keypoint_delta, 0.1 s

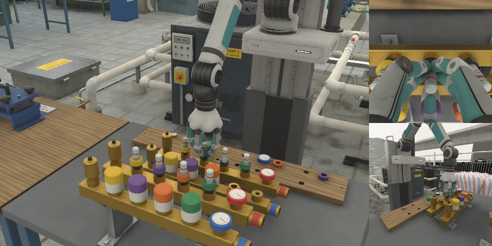R 62 595 976, 0 100 0, 13 0 -99, 11, tips 0 -13 146, 13 -4 147, 8 11 147, -8 10 146, -12 -4 146. Base. Camera 712, 0 45 89, 100 0 0

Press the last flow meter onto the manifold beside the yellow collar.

R501511501501501489498501510t500508496i487504492m492490492r508490493l512504493 B500500500
